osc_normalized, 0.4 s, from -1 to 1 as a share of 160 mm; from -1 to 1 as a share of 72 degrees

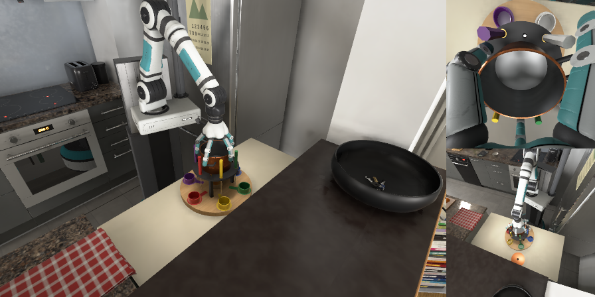R 473 146 219, 1 -1 -100, 52 86 0, 145, tips 0 -81 147, 112 -36 129, 48 66 147, -47 64 147, -110 -36 131. Base. Camera 1253 -240 809, -73 40 -55, 47 88 0

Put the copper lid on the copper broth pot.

[-0.002, 0.000, 0.194, 0.000, 0.000, 0.000, -0.90, 0.000, 0.006, 0.004, 0.000, 0.000, 0.000, -0.003, -0.008, 0.000, 0.004, -0.008, 0.000, -0.005, -0.006, 0.001, 0.000, 0.000, 0.000]
